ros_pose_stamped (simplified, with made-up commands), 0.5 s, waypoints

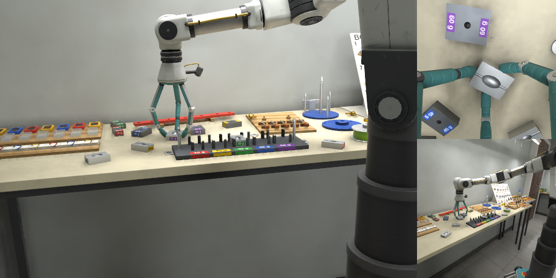R 677 -209 16, 0 0 -100, -52 85 0, 40, tips 0 -23 198, 25 13 199, -24 13 199. Base. Camera -183 697 342, 61 -75 -27, -78 -63 -3
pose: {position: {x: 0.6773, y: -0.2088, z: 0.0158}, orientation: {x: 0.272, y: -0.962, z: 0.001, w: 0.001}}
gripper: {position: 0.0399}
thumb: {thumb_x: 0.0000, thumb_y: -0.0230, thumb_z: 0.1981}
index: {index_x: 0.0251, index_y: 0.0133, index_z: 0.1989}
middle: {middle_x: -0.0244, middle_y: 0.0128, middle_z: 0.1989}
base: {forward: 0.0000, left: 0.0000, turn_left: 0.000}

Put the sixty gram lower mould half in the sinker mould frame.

pose: {position: {x: 0.6662, y: -0.2137, z: 0.0493}, orientation: {x: 0.276, y: -0.961, z: 0.001, w: 0.001}}
gripper: {position: 0.0252}
thumb: {thumb_x: 0.0000, thumb_y: -0.0152, thumb_z: 0.1962}
index: {index_x: 0.0052, index_y: 0.0064, index_z: 0.1931}
middle: {middle_x: -0.0043, middle_y: 0.0071, middle_z: 0.1930}
base: {forward: -0.0001, left: -0.0001, turn_left: 0.000}
